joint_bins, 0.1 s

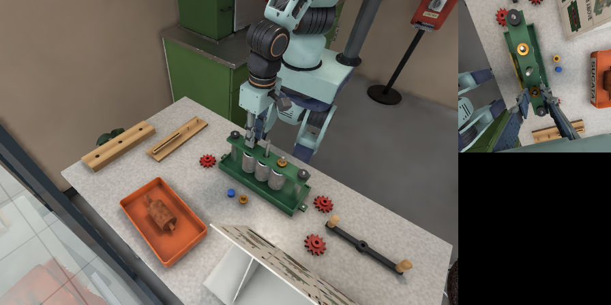R joints -44 23 -42 127 26 38 76, 399 47 175, 0 0 -100, 100 -5 0, 27. Torso joints 437. Base. Camera 857 280 671, -55 -38 -75, -60 80 2

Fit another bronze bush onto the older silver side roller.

131 131 131 129 132 125 125 0 128 128 128 128
